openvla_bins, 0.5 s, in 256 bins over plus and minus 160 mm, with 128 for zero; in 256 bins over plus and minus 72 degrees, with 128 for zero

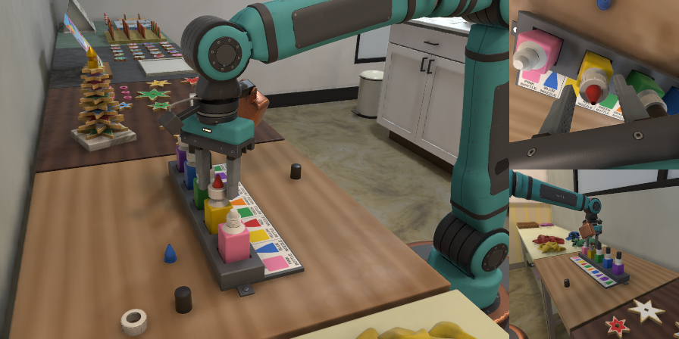R -60 28 718, -2 90 44, -84 -25 48, 47. Base. Camera 454, 2 -90 -44

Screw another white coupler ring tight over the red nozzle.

128 128 128 130 33 81 109 128 128 128
